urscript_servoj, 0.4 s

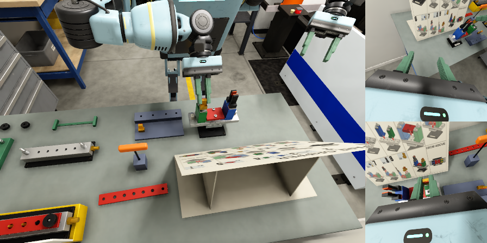R joints 120 24 -95 121 -135 92 97, 520 -51 173, 76 1 -65, 2 -100 1, 15. L joints 69 110 -40 137 -74 34 -2, 409 338 226, 64 -43 -63, -56 -83 -1, 60. Torso joints 440. Base. Camera 858 -165 566, -56 9 -82, 12 99 2
servoj([2.0924, 0.4180, -1.6511, 2.1136, -2.3498, 1.5983, 1.6916]) # right
rq_move(221) # right
servoj([1.1969, 1.9113, -0.6981, 2.3948, -1.2990, 0.5969, -0.0345]) # left
rq_move(115) # left
set_torso([0.440])
set_base([0.000, 0.000, 0.0000])

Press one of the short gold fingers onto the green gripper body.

servoj([2.0738, 0.4128, -1.6650, 2.1136, -2.3738, 1.6026, 1.7090]) # right
rq_move(255) # right
servoj([1.1966, 1.9111, -0.6971, 2.3953, -1.3000, 0.5973, -0.0330]) # left
set_base([0.000, 0.000, 0.0001])
